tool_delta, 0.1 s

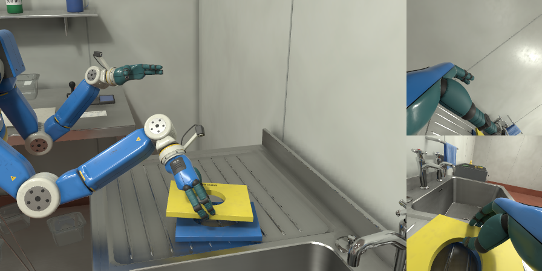R 14 510 889, 53 84 -9, 2 -12 -99, 30, tips 15 27 124, 21 70 125, 4 75 125. L -196 298 1395, 44 -16 -88, -89 3 -45, 96, tips 15 12 123, 21 -106 124, 4 -106 125. Camera 1473, 0 35 94, 100 0 0

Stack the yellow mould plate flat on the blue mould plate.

R502503504501502501486t504527490i499486496m501487496 L500500500500500500500
